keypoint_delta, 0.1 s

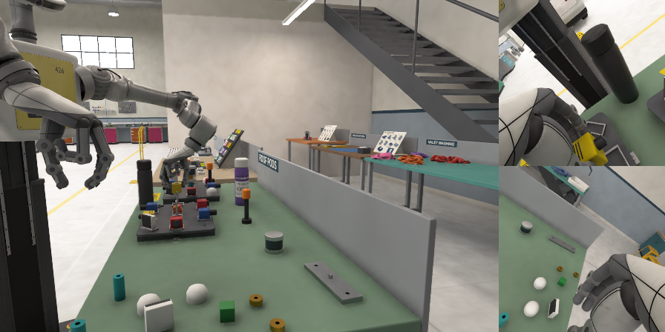R -268 89 484, 1 100 0, 100 -1 8, 28, tips 15 29 134, 25 73 136, 7 72 135, -11 43 71. L -275 237 1155, 0 100 -1, 98 1 21, 29, tips 15 -26 134, 25 -71 135, 6 -71 135, -11 -46 60. Base. Camera 349, 0 15 99, 100 1 0

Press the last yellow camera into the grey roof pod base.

R501501500495499499504499499t500499500i499501500m500501500r500500500 L500524509486499499516499506t502471491i498513496m500514495r500501501 B500500500
